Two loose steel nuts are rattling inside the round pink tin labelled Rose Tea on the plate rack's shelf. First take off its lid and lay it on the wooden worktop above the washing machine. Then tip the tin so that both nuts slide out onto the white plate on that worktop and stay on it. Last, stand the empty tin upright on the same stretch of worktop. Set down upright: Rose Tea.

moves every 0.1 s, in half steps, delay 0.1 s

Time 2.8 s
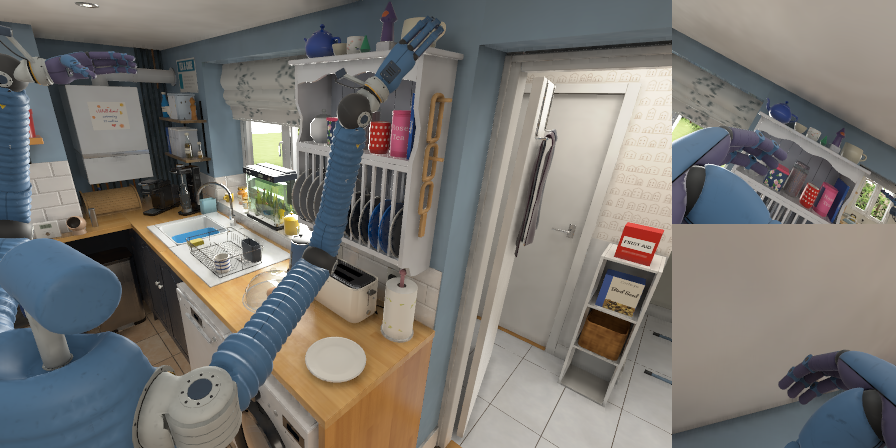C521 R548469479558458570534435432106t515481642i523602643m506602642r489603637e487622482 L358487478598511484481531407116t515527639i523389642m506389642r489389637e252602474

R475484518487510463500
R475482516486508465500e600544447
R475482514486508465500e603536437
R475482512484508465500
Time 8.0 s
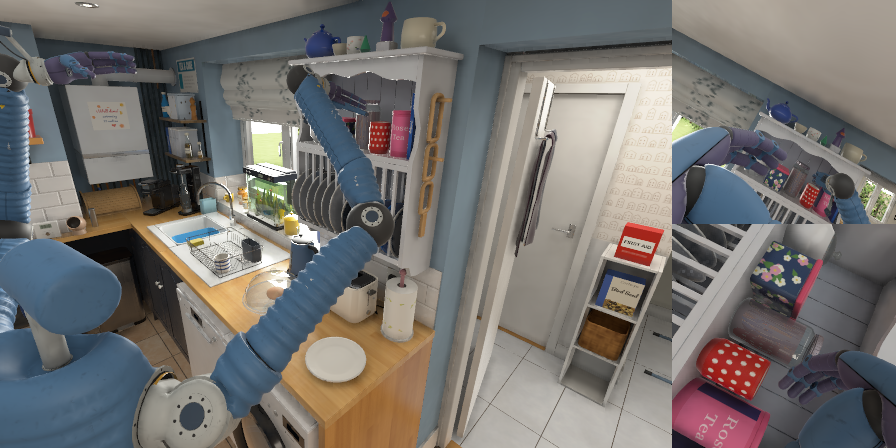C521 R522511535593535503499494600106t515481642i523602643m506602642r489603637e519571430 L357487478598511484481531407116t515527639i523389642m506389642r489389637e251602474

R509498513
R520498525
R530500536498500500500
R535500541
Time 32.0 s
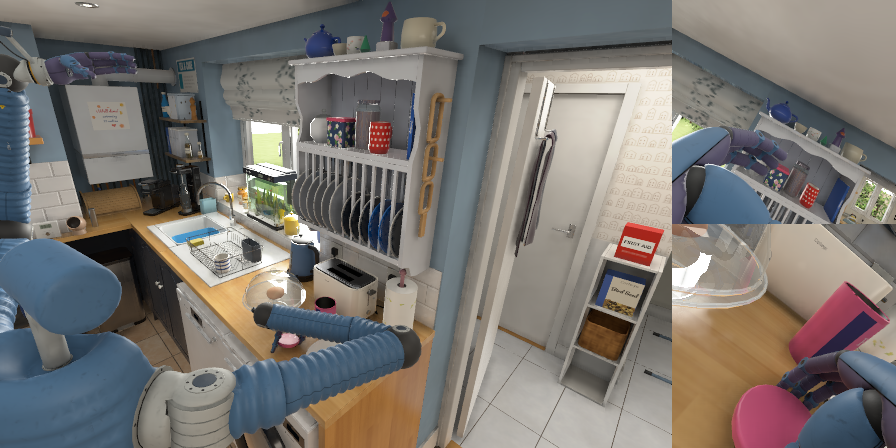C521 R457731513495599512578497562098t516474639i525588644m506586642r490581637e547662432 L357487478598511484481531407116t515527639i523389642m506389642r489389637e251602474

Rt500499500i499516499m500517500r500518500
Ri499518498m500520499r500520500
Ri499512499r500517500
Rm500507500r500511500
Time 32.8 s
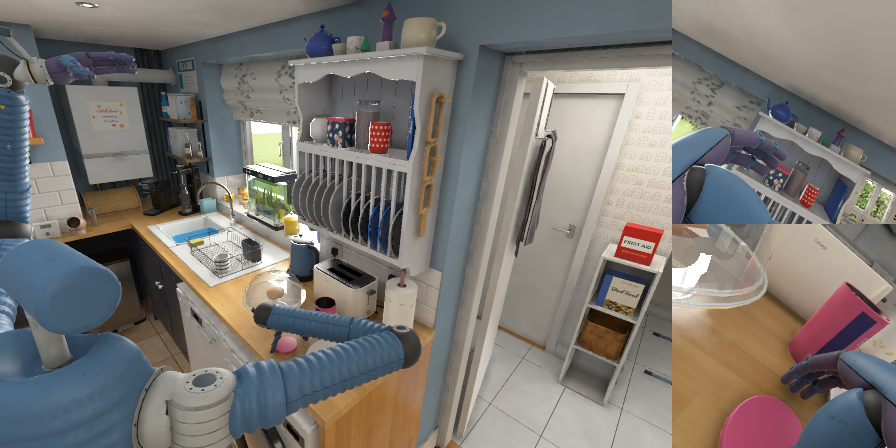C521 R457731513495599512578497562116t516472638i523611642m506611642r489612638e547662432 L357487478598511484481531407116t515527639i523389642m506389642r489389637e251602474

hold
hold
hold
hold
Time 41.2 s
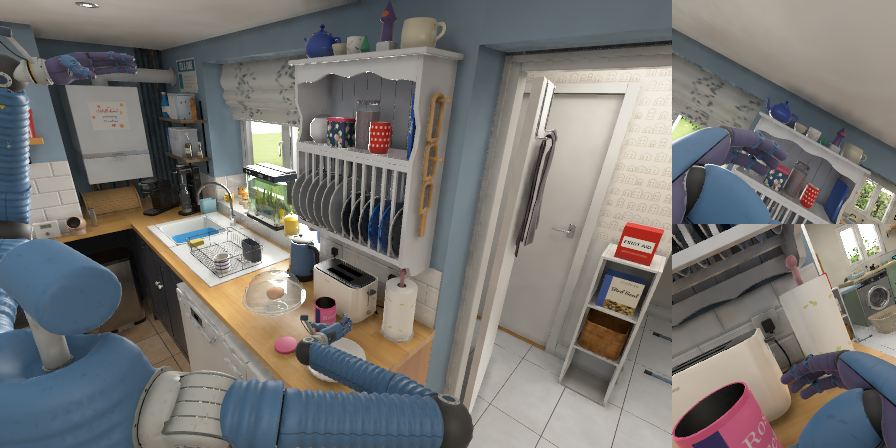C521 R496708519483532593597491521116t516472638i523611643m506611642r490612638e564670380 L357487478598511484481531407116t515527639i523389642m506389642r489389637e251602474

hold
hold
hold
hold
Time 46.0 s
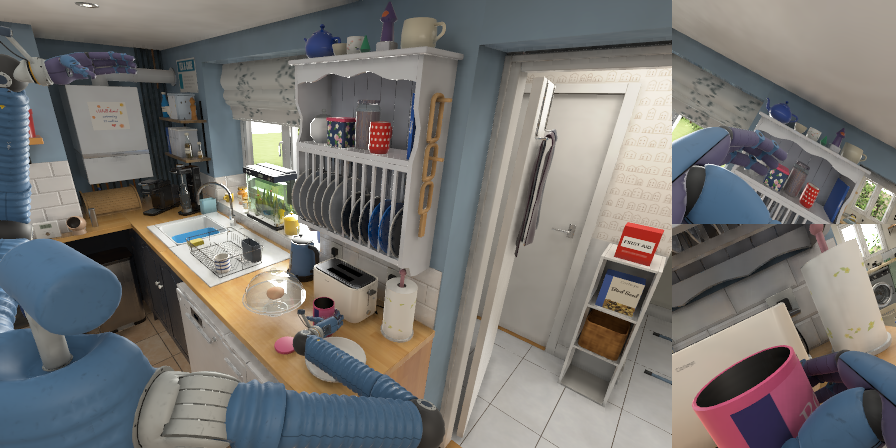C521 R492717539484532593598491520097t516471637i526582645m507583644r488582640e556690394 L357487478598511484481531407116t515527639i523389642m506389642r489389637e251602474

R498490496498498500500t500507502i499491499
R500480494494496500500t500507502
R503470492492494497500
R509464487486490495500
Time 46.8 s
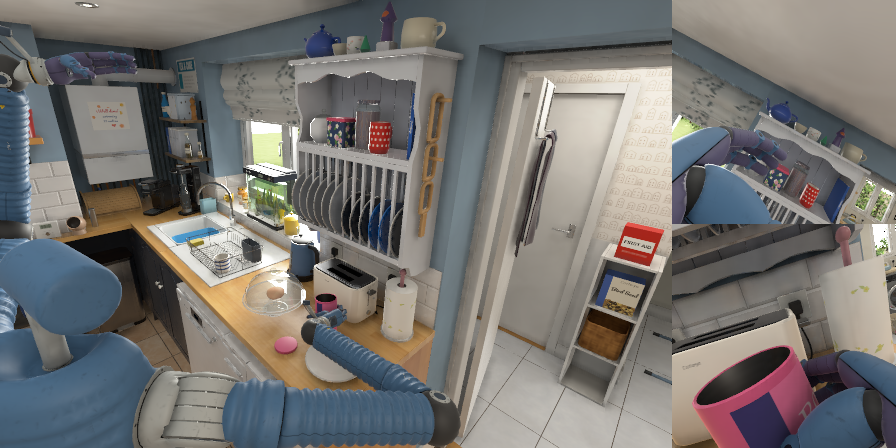C521 R495710535475549584594491534102t516465632i526582645m507582644r488582640e561677388 L357487478598511484481531407116t515527639i523389642m506389642r489389637e251602474

R520472469471478488500
R520476471473478488500
R520482469473478486500
R520484469473478484500
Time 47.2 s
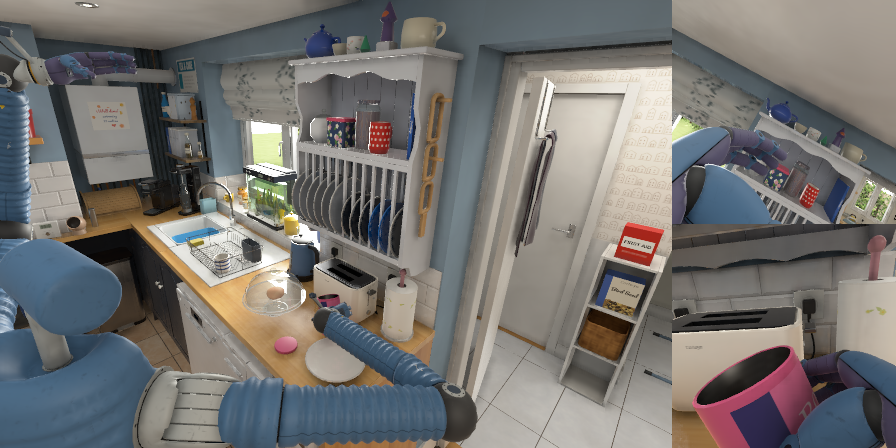C521 R499706528467567567586492550102t516465632i526582645m507582644r488582640e565662380 L357487478598511484481531407116t515527639i523389642m506389642r489389637e251602474

R520486467475478484500
R520488467475476484500
R520492467475476482500
R518492469475478482500
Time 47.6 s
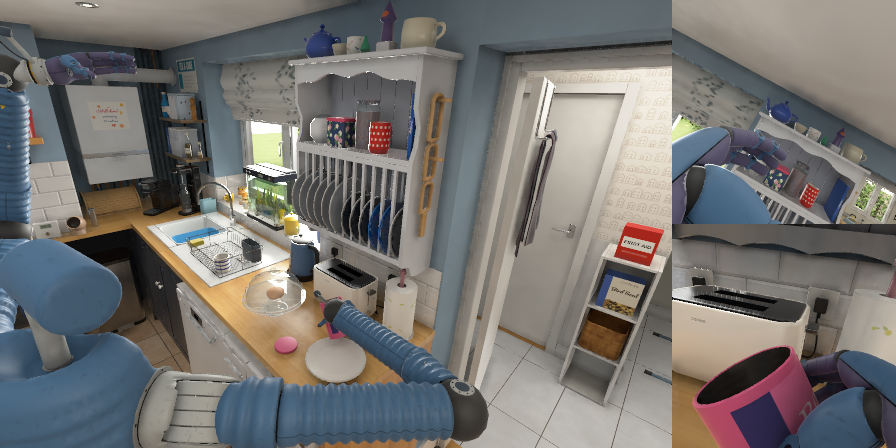C521 R504705520467582547575493565102t516465632i526582645m507582644r488582640e566652374 L357487478598511484481531407116t515527639i523389642m506389642r489389637e251602474

R518494469475478480500
R520496467477478478500
R520500465479478479500
R520502465479478479500
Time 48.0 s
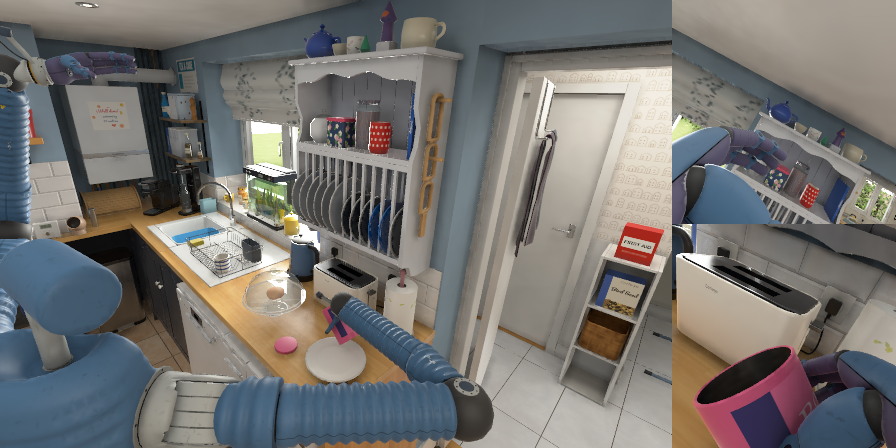C521 R509706513474592528563495578102t516465632i526582645m507582644r488582640e566648371 L357487478598511484481531407116t515527639i523389642m506389642r489389637e251602474

R521502463480478477500
R521504463480478475500
R520506465482478475500
R520506465482478475500
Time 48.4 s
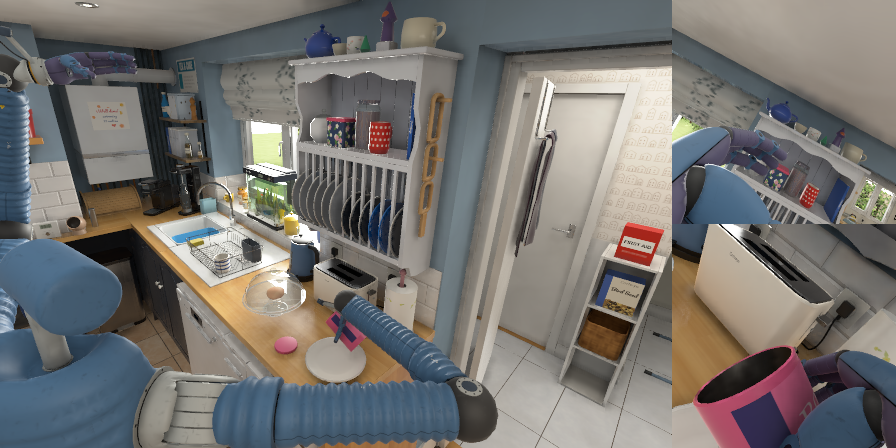C521 R514708505487599511548497587102t516465632i526582645m507582644r488582640e566645368 L357487478598511484481531407116t515527639i523389642m506389642r489389637e251602474

R521508463482480475500
R521510461484480473500
R521512461486480471500
R521512461486482471500
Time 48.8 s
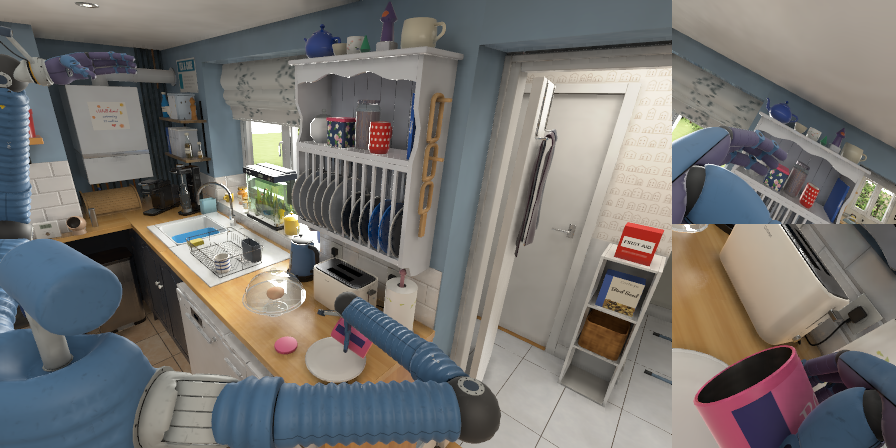C521 R521711497506600498534500594102t516465632i526583645m507582644r489582640e566642366 L357487478598511484481531407116t515527639i523389642m506389642r489389637e251602474

R519514463486482469500
R518514465488486469500
R518514467488490469500
R514512471488494469500
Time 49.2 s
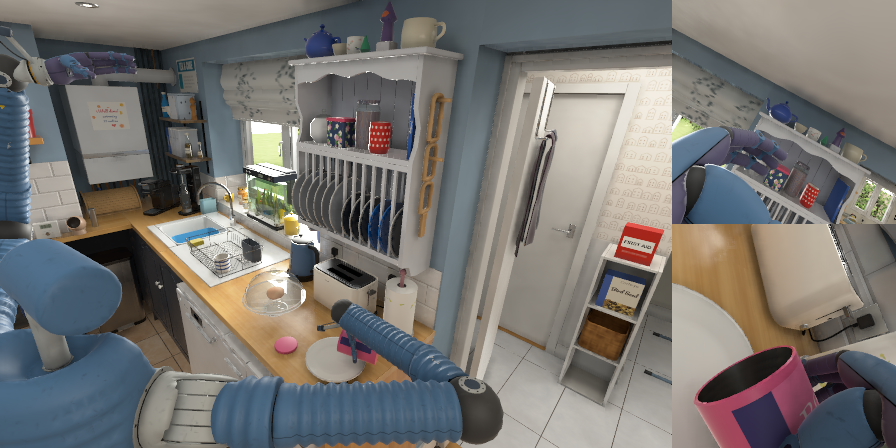C521 R527715489528596491523502597102t516465632i526583645m507582644r489582640e566640364 L357487478598511484481531407116t515527639i523389642m506389642r489389637e251602474

R510508479488496469500
R503506486490498473500
R497504492493500479500
R494502496495500484500
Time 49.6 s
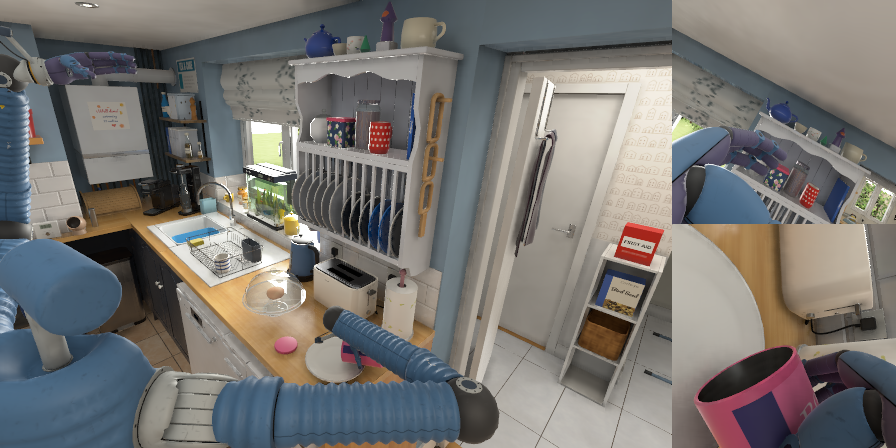C521 R530717485547587486521505598102t516465632i526583645m507582644r489582640e566644367 L357487478598511484481531407116t515527639i523389642m506389642r489389637e251602474

R492498497495500486500
R490496499497500486500
R490494501497500488500
R490494501497502490500
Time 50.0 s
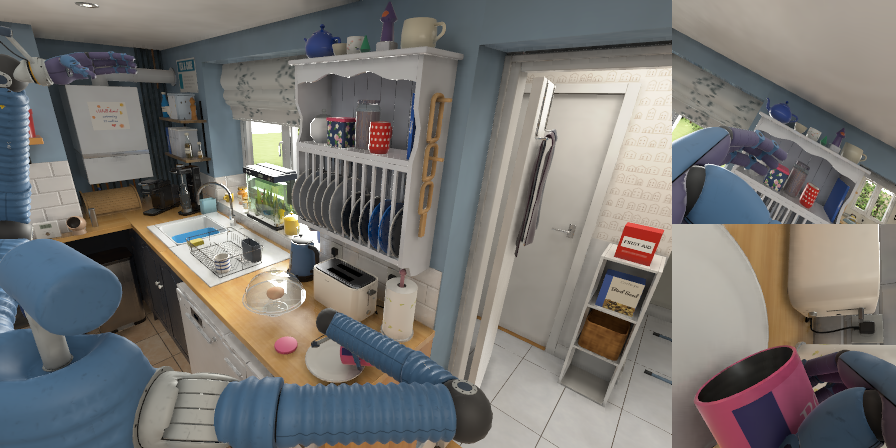C521 R529718485556581483522505597102t516465632i526583645m507582644r489582640e566649371 L357487478598511484481531407116t515527639i523389642m506389642r489389637e251602474

R492492501497502490500
R490494499497500490500
R490492499497500490500
R492492499497500490500
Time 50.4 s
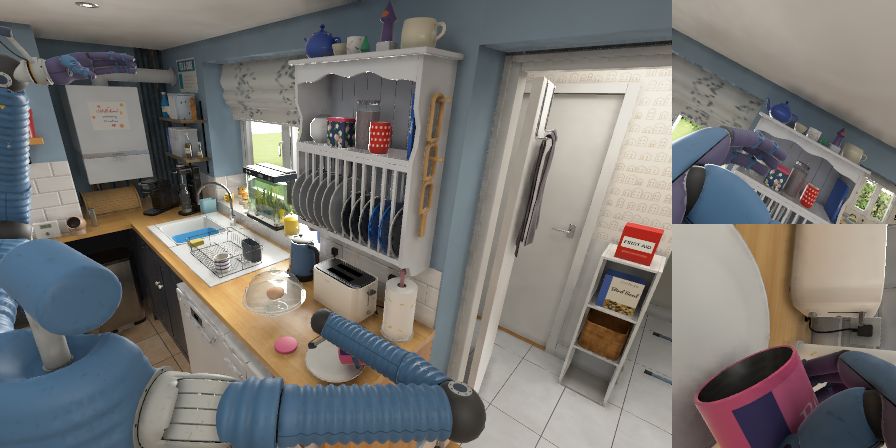C521 R528717485561577481523506597102t516465632i526583645m507582644r489582640e566655375 L357487478598511484481531407116t515527639i523389642m506389642r489389637e251602474

R492492499497500490500
R492494499497500490500
R492494499497500492500
R494494500498500494500
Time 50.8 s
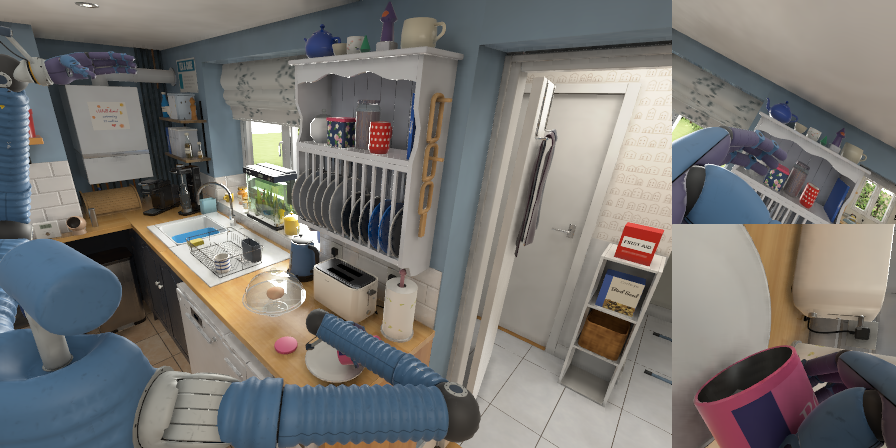C521 R527716486566572479523506597102t517465632i526582645m507582644r489582640e565659379 L357487478598511484481531407116t515527639i523389642m506389642r489389637e251602474

R494494500498500496500
hold
R496496498500500498500
hold
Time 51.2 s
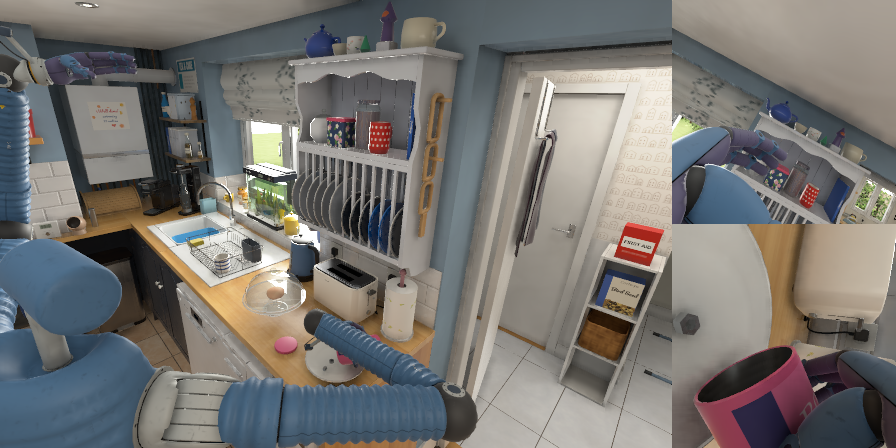C521 R527716486568570479524507597102t517465632i526583645m507582644r489582640e565661380 L357487478598511484481531407116t515527639i523389642m506389642r489389637e251602474

hold
hold
hold
hold
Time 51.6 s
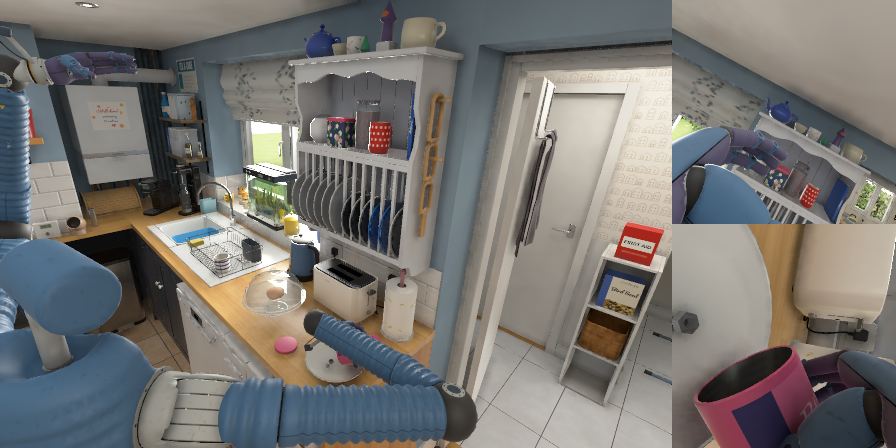C521 R527716486568570479523506597102t517465632i526583645m507582644r489582640e565662380 L357487478598511484481531407116t515527639i523389642m506389642r489389637e251602474

hold
hold
hold
R498494500502500504500
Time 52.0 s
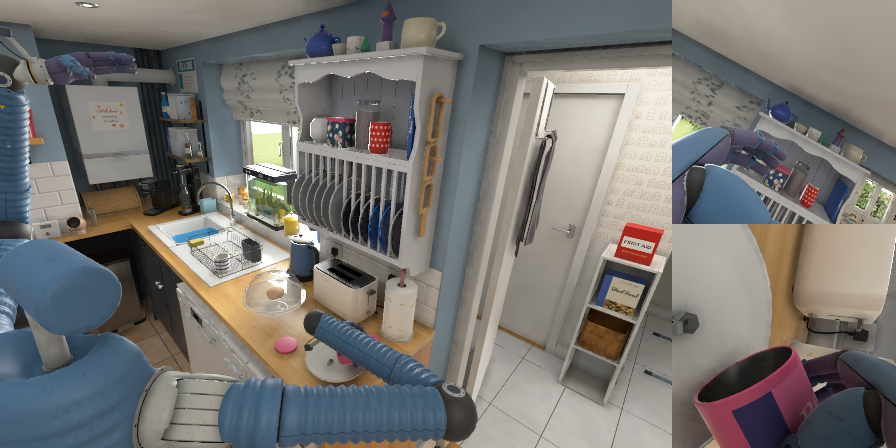C521 R527716486568570479523506597102t517465632i526583645m507582644r489582640e565662380 L357487478598511484481531407116t515527639i523389642m506389642r489389637e251602474

R498490500503500508500
R500486500505500514500
R502484502506498523500
R504482504510498531500
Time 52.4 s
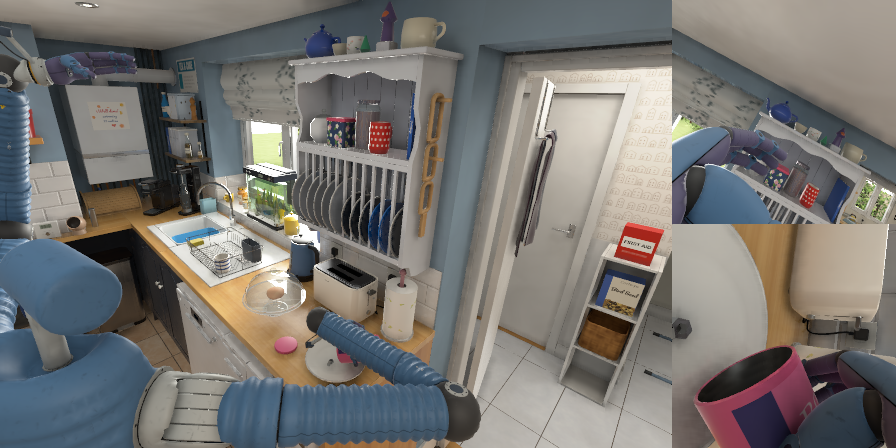C521 R527715486563576481523506597102t517465632i526582645m507582644r489582640e565659378 L357487478598511484481531407116t515527639i523389642m506389642r489389637e251602474

R504482504512500535500
R502482504512500535500
R501480508512502535500
R497478512514504535500
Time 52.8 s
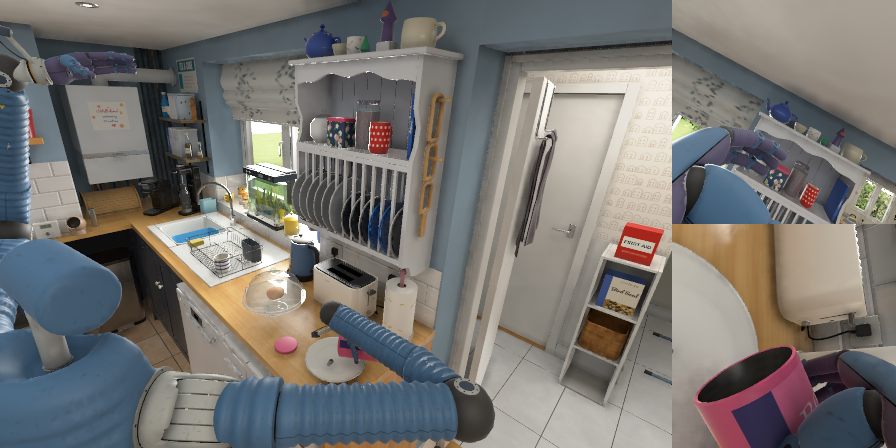C521 R527713488543590487521504598102t517465632i526582645m507582644r489582640e566647370 L357487478598511484481531407116t515527639i523389642m506389642r489389637e251602474

R491478517514508535500
R484478523514512531500
R478478529514516529500
R472476532514520529500
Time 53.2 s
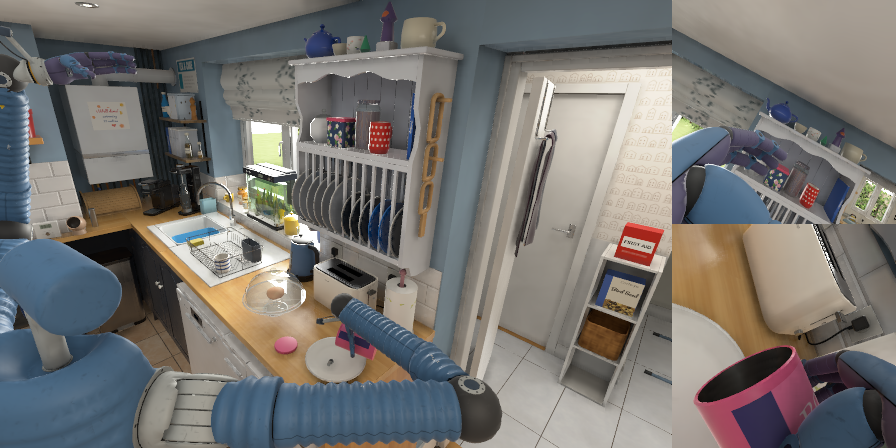C521 R523710493519598494527501596102t516465632i526582645m507582644r489582640e566641365 L357487478598511484481531407116t515527639i523389642m506389642r489389637e251602474

R472476534514522529500
R472478534516522525500
R472482532516522523500
R470484532518522523500
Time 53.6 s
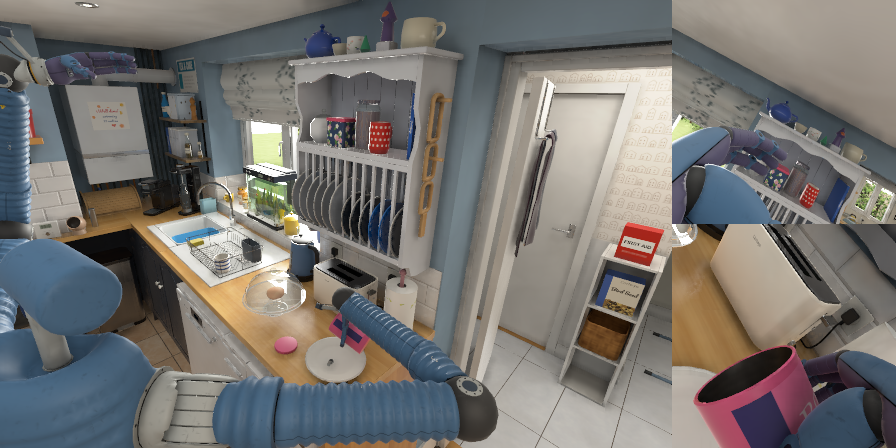C521 R517707501499600503542498591102t516465632i526582645m507582644r489582640e566644368 L357487478598511484481531407116t515527639i523389642m506389642r489389637e251602474

R470484532518522523500
R472484532519522521500
R472486530521522521500
R472488530521522521500
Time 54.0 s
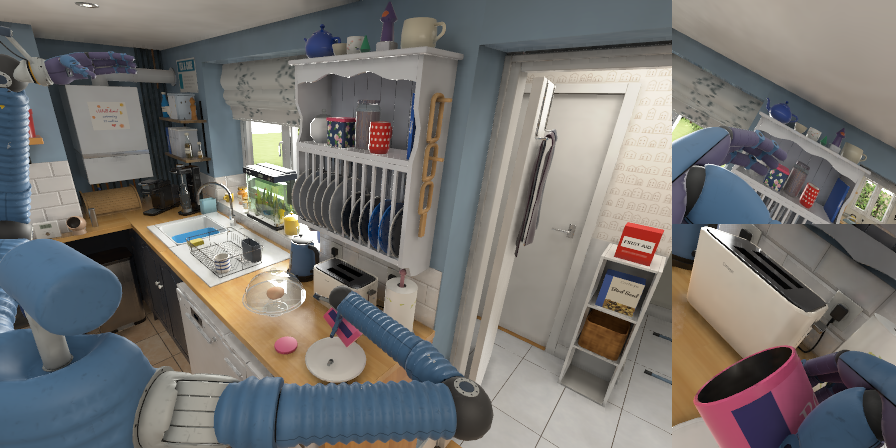C521 R510704509484597517557495582102t516465632i526582645m507582644r489582640e566648371 L357487478598511484481531407116t515527639i523389642m506389642r489389637e251602474

R472488530521522521500
R472490530523522520500
R472494528525522518500
R472496526525522516500e496526526
